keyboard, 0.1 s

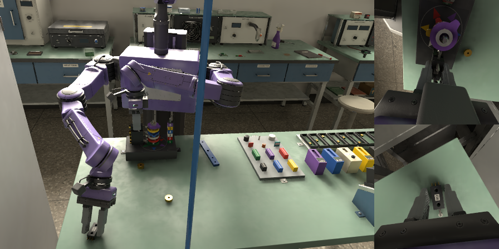R -230 677 545, -8 86 -50, -99 0 16, 33. L -164 569 951, 2 100 0, 15 0 -99, 21. Base. Camera 698, 3 51 86, 100 -5 0

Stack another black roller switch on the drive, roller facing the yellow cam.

L> x21
